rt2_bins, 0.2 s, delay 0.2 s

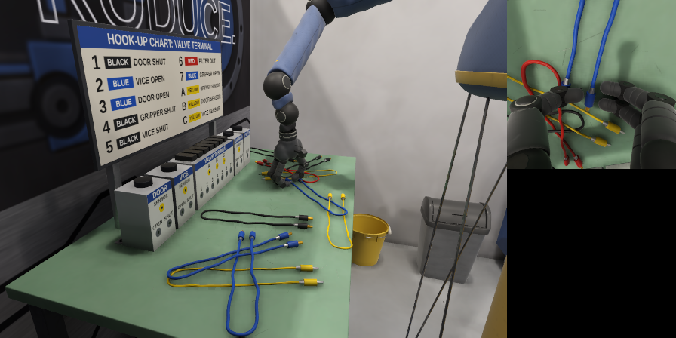R 504 -465 856, -9 -14 -99, 85 50 -15, 24, tips 0 -24 159, 15 23 159, -15 23 160. Base. Camera 673 595 1287, -3 -94 -33, -100 3 0

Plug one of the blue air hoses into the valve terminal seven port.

0 128 128 128 128 128 128 235 128 129 128 128 125 128 128 126 128 128 128 128
